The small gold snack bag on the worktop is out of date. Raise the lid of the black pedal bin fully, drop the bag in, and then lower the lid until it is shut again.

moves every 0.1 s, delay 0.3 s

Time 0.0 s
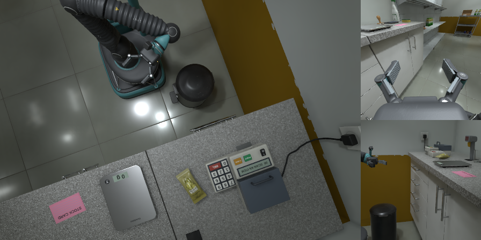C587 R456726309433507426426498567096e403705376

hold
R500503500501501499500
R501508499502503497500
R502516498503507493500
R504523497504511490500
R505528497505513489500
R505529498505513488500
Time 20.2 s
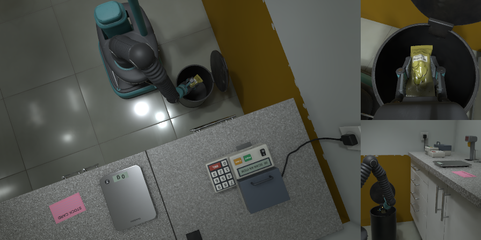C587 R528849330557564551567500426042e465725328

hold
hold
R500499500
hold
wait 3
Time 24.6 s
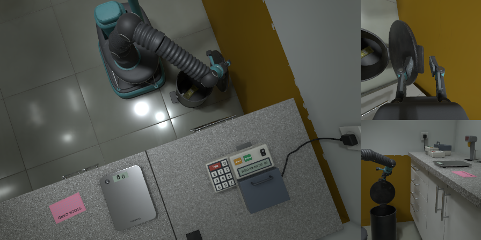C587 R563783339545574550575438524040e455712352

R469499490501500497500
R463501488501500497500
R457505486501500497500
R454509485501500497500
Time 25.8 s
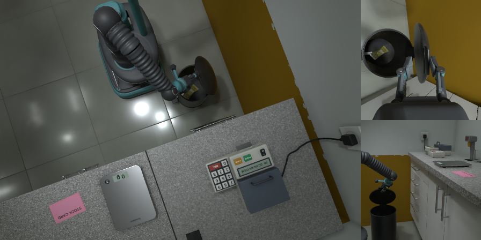C587 R521796326553566553567429521045e434706355

R482548496501499498500
R486549497501499498500
R490547498501500498500
R493542499500500498500
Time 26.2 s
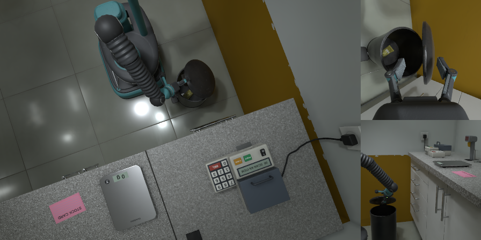C587 R508813322557562554563425520076e436708346

R496534500500500498500
R498528500
R499522500500500499500
R500518500500500499500
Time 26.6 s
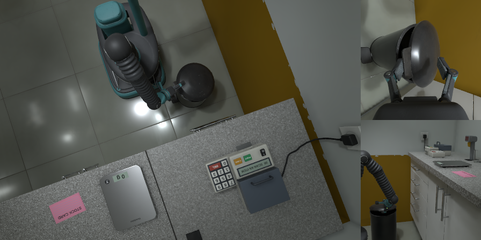C587 R504835321559559555560422519076e445717328

R498513499
R496509499
R497504499
hold
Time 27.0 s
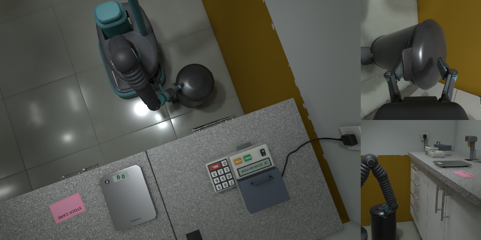C587 R503843321560558555559421519076e448721322

hold
R495496496
R490490491500500500511
R485483485
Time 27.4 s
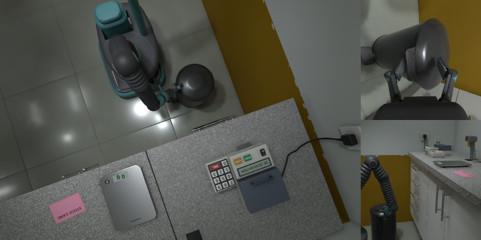C587 R502846321560558555559421519076e449722320

R482476483500500500520
R482469484
R486463488
R490460491
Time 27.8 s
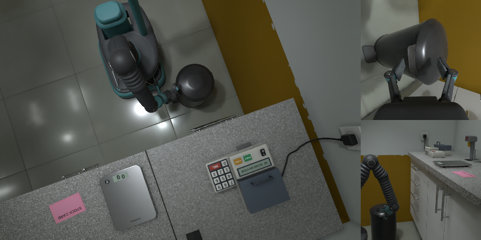C587 R498842317560558555559421519076e445720321

R493461494
R496469496
R497479497
R499490499
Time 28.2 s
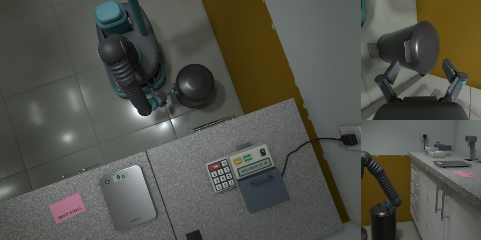C587 R492827312560558555559421519096e436714330

hold
hold
hold
hold
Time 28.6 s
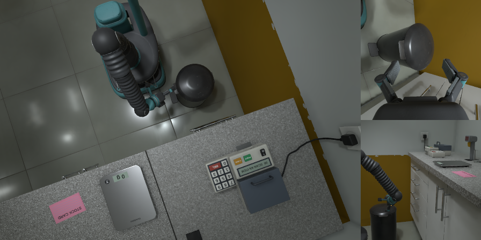C587 R491817310560558555559421519096e432710337

hold
hold
hold
hold
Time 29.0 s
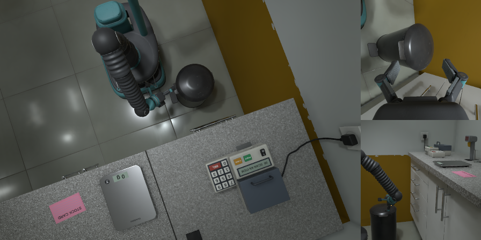C587 R491817311560558555559421519096e433710337

hold
hold
hold
hold
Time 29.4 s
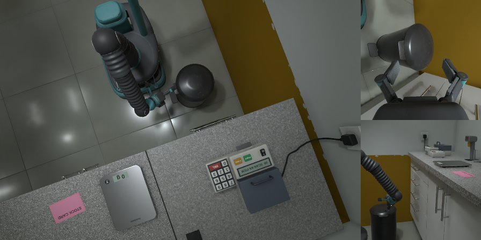C587 R491817311560558555559421519096e433710337

done
